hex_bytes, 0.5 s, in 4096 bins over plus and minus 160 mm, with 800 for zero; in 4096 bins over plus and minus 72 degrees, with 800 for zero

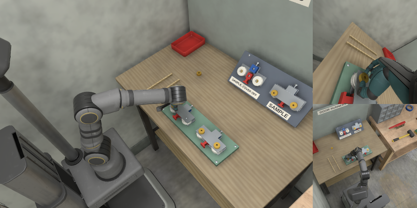R -68 849 666, 1 100 -1, -17 1 99, 10, tips 11 23 91, 15 55 91, 5 37 57. Base. Camera 891, -13 77 62, 99 17 0

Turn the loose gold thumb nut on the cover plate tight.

8077F8807808807E4DFFF7FE7CD8227FF81D81F8008017DF800800800
